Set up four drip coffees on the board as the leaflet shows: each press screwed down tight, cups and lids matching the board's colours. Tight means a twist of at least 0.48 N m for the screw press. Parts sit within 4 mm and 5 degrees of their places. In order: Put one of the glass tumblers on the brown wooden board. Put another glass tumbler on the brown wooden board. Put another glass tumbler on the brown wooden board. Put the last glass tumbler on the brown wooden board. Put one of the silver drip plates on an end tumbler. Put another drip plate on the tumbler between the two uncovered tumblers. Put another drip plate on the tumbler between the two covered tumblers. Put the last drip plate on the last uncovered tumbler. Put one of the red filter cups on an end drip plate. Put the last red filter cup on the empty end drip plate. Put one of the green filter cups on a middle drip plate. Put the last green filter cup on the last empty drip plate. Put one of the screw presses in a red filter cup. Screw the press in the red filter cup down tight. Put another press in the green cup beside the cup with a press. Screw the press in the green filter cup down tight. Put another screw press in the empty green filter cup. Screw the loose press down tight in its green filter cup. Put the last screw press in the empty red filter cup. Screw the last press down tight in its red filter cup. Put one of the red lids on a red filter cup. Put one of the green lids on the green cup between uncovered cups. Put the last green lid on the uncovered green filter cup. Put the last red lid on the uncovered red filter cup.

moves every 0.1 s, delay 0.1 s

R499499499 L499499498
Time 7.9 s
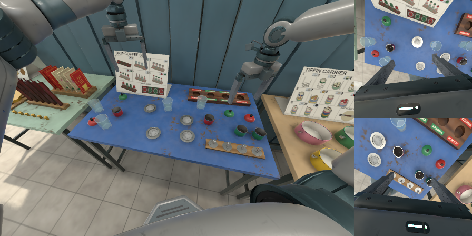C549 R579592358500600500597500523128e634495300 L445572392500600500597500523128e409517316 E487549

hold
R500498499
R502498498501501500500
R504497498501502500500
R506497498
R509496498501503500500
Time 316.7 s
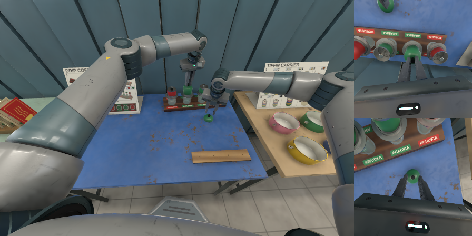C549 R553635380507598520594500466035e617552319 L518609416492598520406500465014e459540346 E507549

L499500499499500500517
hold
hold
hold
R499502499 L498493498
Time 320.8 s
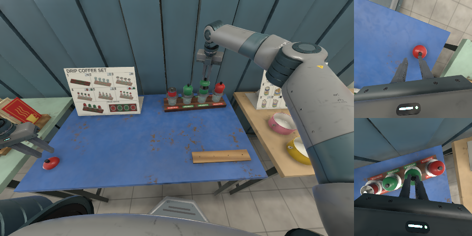C549 R546602420507598520594500466014e584538332 L347633307501600500414501450036e339562222 E507549

hold
hold
hold
hold
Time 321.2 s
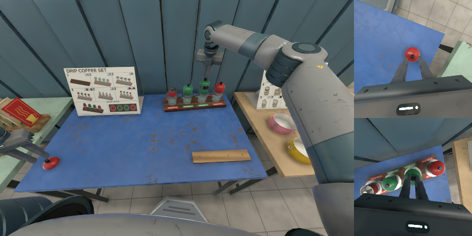C549 R546602420507598520594500466014e584538332 L342637304500600500414500450036e339562219 E507549

hold
hold
R502499498 L503498499
R503499498 L503498500
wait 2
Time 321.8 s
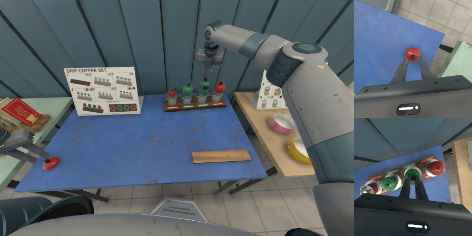C549 R547602420507598520594500466014e584538332 L343636304500600500414500450036e339562219 E507549

L501499499
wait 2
R501501497503500499500
R500504496507500497500
R500507493513500495500
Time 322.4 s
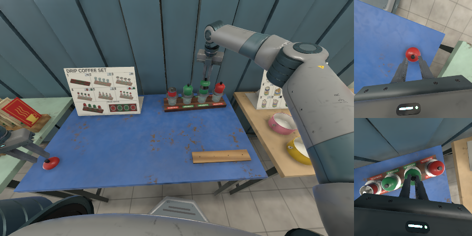C549 R547602420507598520594500466014e585538332 L343636304500600500414500449036e339562219 E507549

R498508490518500493500
R498508490517500494500
R498508491513499496500
R499507495507499498500
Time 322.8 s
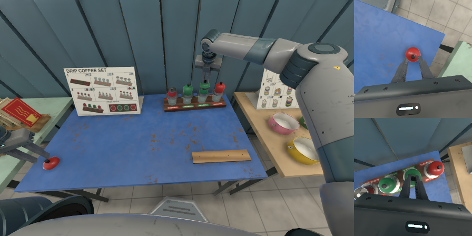C549 R546605418514592537594500466014e594538330 L343636304500600500414500449036e339562219 E507549

R500507498
R502505502500500500500
R503504504498500501500
R503503505492500503500
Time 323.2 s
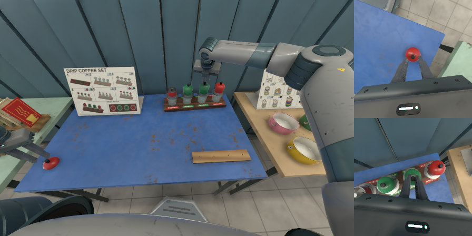C549 R546607417515589542594500466014e597539329 L343636304500600500414500449036e339562219 E507549

R503504505487500505500
R503505504484500506500
R502505503485500506500
R501504501489500504500
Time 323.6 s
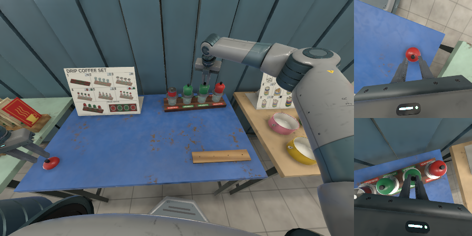C549 R547609419511594531594500466014e592541331 L343636304500600500414500449036e339562219 E507549

R501504500492500503500
hold
hold
hold
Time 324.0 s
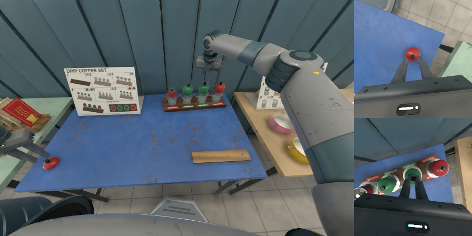C549 R547610420507598520594500466014e585543333 L343636304500600500414500449036e339562219 E507549

hold
R501495498 Le499507503
R501488498
R501480499
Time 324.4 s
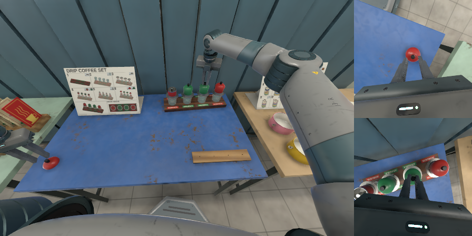C549 R547608420507598520594500466014e585542333 L343635305500600500414500449036e339561220 E507549

R501476499
R501481498
hold
hold
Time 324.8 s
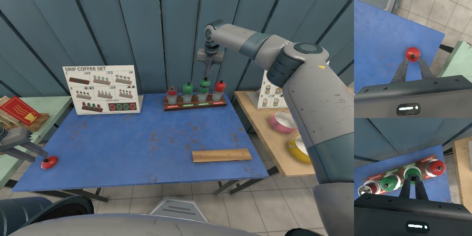C549 R547600420507598520594500466014e585539332 L343634304500600500414500449036e339561219 E507549

hold
hold
hold
R500502495504500498500
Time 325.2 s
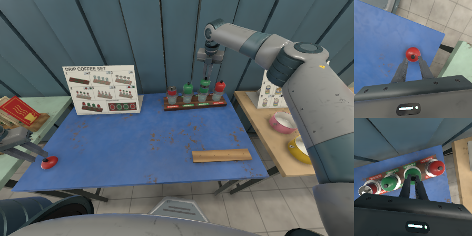C549 R547600420507598520594500466014e584538332 L343634304500600500414500449036e339561219 E507549

R500506493508500497500
R499508490512500496500
R498508489512500496500
R498507492509500498500
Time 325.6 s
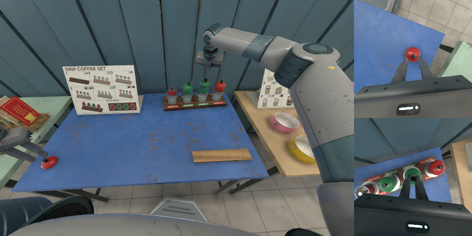C549 R547602418511595529594500466014e590538331 L343634304500600500414500449036e339561219 E507549

R499507496e505500499
R501506501500500500500
R503504504497500501500
R504504506492500503500
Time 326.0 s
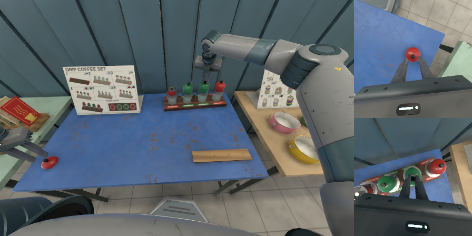C549 R546605417512593534594500466014e594539330 L343634304500600500414500449036e339561219 E507549

R504504506487500505500
R502505504485500506500
R502504503485500505500
R501503501489500504500
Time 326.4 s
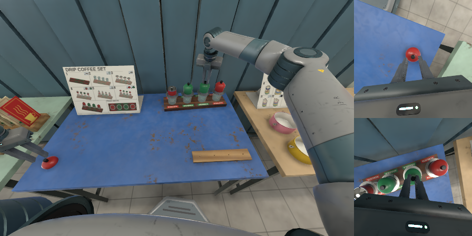C549 R547607420507598520594500466014e587541332 L343634304500600500414500449036e339561219 E507549

R501502499492500503500
R501502498
hold
hold
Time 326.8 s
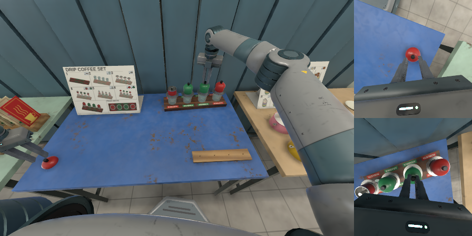C549 R547608420504599511594500466014e578543334 L343634304500600500414500449036e339561219 E507549

hold
R501499499
hold
hold
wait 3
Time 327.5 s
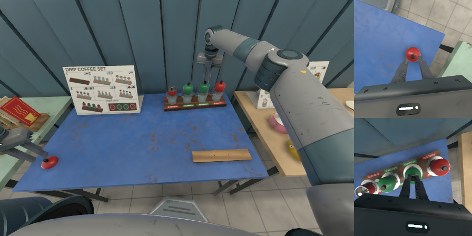C549 R547607420504599510594500466014e578543334 L343634304500600500414500449036e339561219 E507549

hold
hold
R501498498500500500517
hold
hold
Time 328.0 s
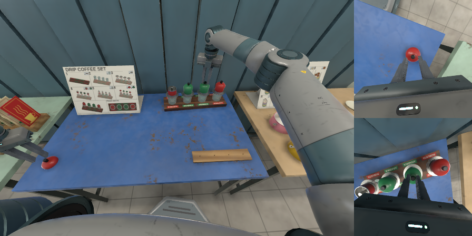C549 R547607420504599510594500466031e578543334 L343634304500600500414500449036e339561219 E507549

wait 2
L501502498
R501498499 L501507498
R503491496 L501513497
R504481491 L501517498
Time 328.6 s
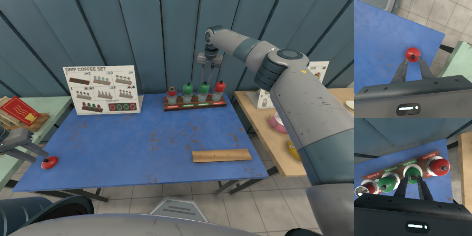C549 R547607420504599510594500466031e577543334 L343635304500600500414500449036e339561219 E507549

R509477478499501501500 L501517498
R514480462497501501500 L501515498
R520490446496502502500 L501510498
R524501435495502502500e569497477 L501505499500500500464
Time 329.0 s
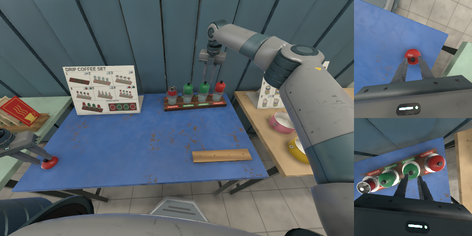C549 R550601412504600509594500465031e592539331 L343642304500600500414500449036e339561219 E507549

R525513429495503503500 L501500499
R525522428494503503500
R522528434494503502500 L501495499
R519531443495502502500 L501490499
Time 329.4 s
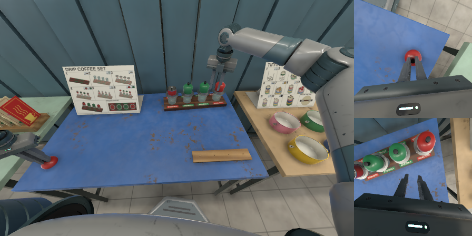C549 R557603393502600506593500463031e610539324 L343642304500600500414500449014e339561220 E507549

R514530457496501502500 L506478503
R509525472 L514466509e498498509
R505517485 L529457520e496498524
R503509494498500500500 L544455531e494495541
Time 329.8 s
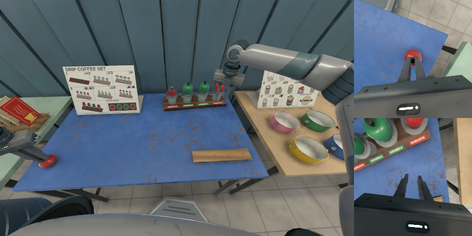C549 R562613378500600502592501461031e623545317 L344637305500600500414500449014e339560220 E507549

R501504497 L555459539
L562464543
L565469545
L568472546
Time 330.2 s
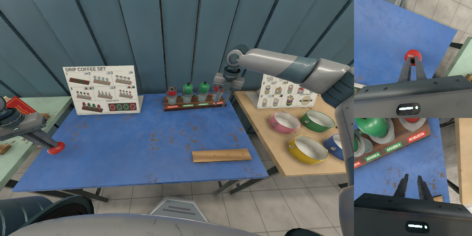C549 R562616376500600500592500461031e623547317 L360623317499600500414499449014e337558235 E507549

L568475546
L568477547
L568479547
L569480548e525476581
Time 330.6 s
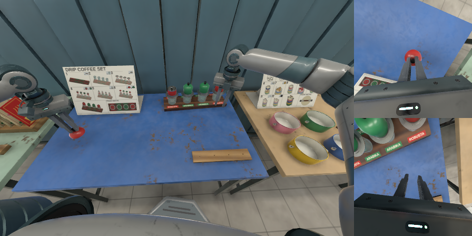C549 R562616376500600500592500461031e623547316 L382615333499600499414499449014e338551260 E507549

L570481547e531474580
L569481548
L569482548
L569484548
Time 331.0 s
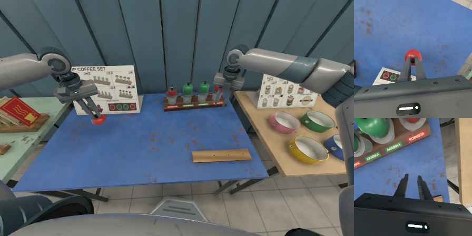C549 R562616376500600500592500461031e623547316 L407608351500600499414499449014e350541293 E507549

L569485548
L570486548e557482565
L570487548
L570488548501499500500
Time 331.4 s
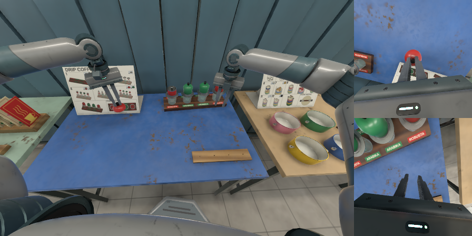C549 R562616376500600500592500461031e623546316 L427604365500600499414499449014e363537310 E507549

L570488548
L570489548
L570490548e573494543
L569492548e577496539
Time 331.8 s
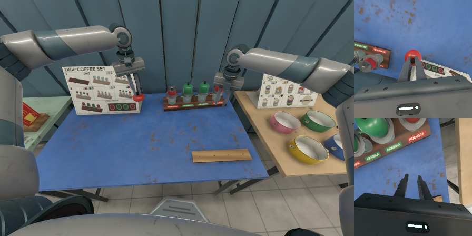C549 R562616376500600500592500461031e623546316 L453600384500600498414499449014e391532332 E507549

L569493549e583496535
L569495549
R500499499 L564497545
L555499539
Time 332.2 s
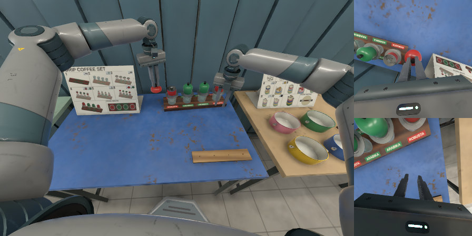C549 R562616376500600500592500461031e623546316 L476598401500600498414499449014e418532343 E507549

L541501530
L528503521
L516504513
L508504507
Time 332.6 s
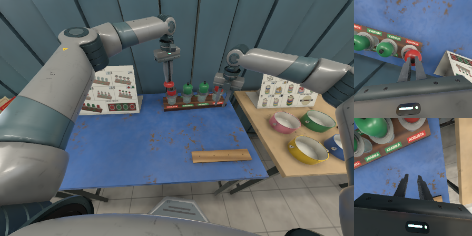C549 R562616376500600500592500461031e622546316 L490599411500600499414499449014e435534346 E507549

hold
hold
L499500499
hold
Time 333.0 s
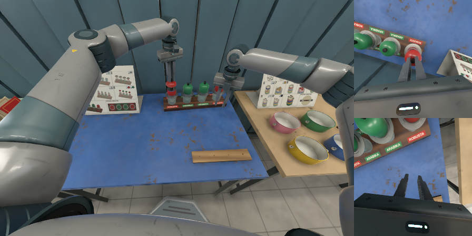C549 R562616376500600500592500461031e623546316 L492600412500600500414500449014e437535346 E507549

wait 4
R499499499 L498499498
R498499500
L497499498
L498499498
hold
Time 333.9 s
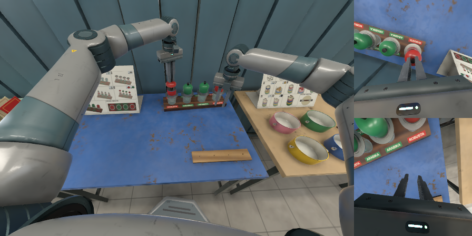C549 R562616376500600500592500461031e622546316 L491600412500600500414500449014e437535346 E507549

hold
L500502498503500501500
L501505496506500503500
L503507493512500507500
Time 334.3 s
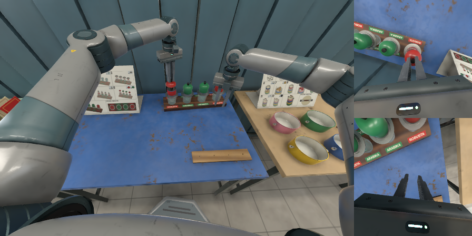C549 R562616376500600500592500461031e622546316 L491600412500600500414500449014e436535346 E507549

L506508491517501509500e493489498
L506507492516501509500
L504506493513500507500
L502506496
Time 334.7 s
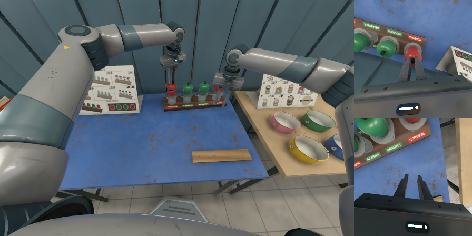C549 R562616376500600500592500461031e622546316 L493603410489598518414500449014e433531345 E507549

L500506499
L498505502500500500500
L496504504498500499500
L496503504493500496500
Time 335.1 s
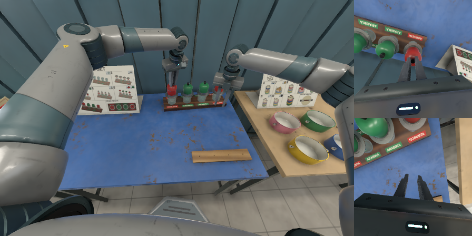C549 R562616376500600500592500461031e622546316 L493605410487597522414500449014e433531345 E507549

L496504504488500493500
L496505503485500491500
L497505503486500491500
L498504501490500493500
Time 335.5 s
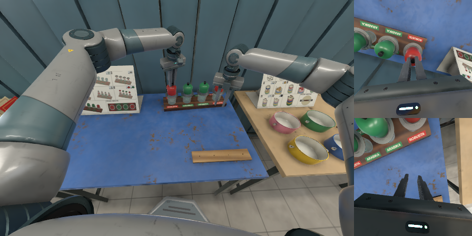C549 R562616376500600500592500461031e622546316 L492607412493599511414500449014e434535346 E507549

L499503500493500496500
hold
hold
L498499498
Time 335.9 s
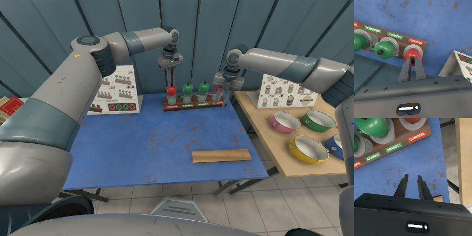C549 R562616376500600500592500461031e622546316 L492608412500600500414500449014e436539347 E507549

hold
L497499499
hold
hold
